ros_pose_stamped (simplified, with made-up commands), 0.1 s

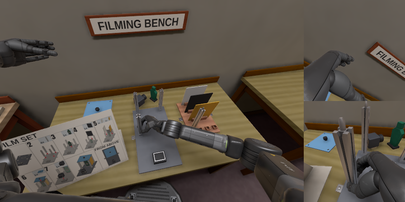R 390 93 77, -16 62 -77, 96 27 1, 16, tips 15 29 124, 24 60 125, 6 60 125, -10 43 56, -22 42 51. L 455 387 495, 59 -73 -34, -74 -66 12, 96, tips 15 12 123, 21 -106 124, 4 -106 125, -13 -107 122, -28 -104 102. Base. Head 4 49. Camera 69 8 691, 65 4 -76, 7 -100 0
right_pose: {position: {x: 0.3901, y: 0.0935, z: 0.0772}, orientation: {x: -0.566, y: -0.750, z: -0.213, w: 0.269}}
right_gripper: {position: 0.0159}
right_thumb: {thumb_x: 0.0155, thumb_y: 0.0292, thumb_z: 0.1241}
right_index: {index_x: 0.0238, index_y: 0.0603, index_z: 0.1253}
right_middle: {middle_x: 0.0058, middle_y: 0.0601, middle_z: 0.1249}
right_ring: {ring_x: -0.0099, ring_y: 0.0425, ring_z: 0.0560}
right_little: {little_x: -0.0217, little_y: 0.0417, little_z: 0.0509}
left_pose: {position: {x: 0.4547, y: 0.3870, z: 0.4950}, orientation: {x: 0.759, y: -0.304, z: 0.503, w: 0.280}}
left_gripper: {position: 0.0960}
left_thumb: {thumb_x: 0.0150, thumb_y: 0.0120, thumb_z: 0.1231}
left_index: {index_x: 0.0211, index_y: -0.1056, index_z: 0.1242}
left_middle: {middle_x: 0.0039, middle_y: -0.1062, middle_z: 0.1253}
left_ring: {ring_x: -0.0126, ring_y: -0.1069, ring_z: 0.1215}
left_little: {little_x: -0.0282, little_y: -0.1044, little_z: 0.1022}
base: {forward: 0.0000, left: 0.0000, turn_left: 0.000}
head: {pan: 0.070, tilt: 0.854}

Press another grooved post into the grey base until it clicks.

right_pose: {position: {x: 0.3898, y: 0.0934, z: 0.0750}, orientation: {x: -0.566, y: -0.750, z: -0.213, w: 0.268}}
right_gripper: {position: 0.0012}
right_thumb: {thumb_x: 0.0170, thumb_y: 0.0421, thumb_z: 0.1203}
right_index: {index_x: 0.0227, index_y: 0.0538, index_z: 0.1234}
right_middle: {middle_x: 0.0062, middle_y: 0.0549, middle_z: 0.1233}
right_ring: {ring_x: -0.0100, ring_y: 0.0428, ring_z: 0.0559}
right_little: {little_x: -0.0211, little_y: 0.0409, little_z: 0.0518}
left_pose: {position: {x: 0.4546, y: 0.3869, z: 0.4951}, orientation: {x: 0.759, y: -0.304, z: 0.503, w: 0.279}}
base: {forward: -0.0001, left: -0.0001, turn_left: 0.000}
